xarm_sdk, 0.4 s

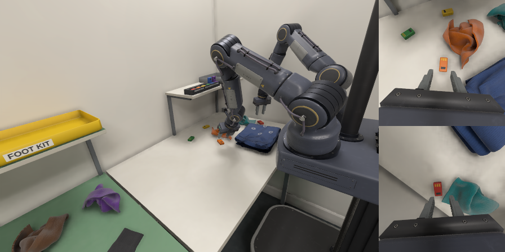R 451 -417 89, 11 -8 -99, 64 77 1, 37. L 496 4 75, 52 -26 -82, -52 -85 -6, 44. Base. Camera -5 784 563, 65 -65 -41, -73 -67 -9
right.set_servo_cartesian([451.2, -416.7, 88.8, 179.5, 7.5, 140.2])
right.set_gripper_position(284)
left.set_servo_cartesian([496.0, 4.4, 74.6, -175.6, -35.0, -34.0])
left.set_gripper_position(338)
base.move(0.0, 0.0, 0.0)

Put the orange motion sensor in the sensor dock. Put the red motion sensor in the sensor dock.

right.set_servo_cartesian([449.5, -423.8, 75.3, 179.9, 6.1, 139.1])
left.set_servo_cartesian([495.4, -2.1, 63.9, -179.8, -35.0, -28.3])
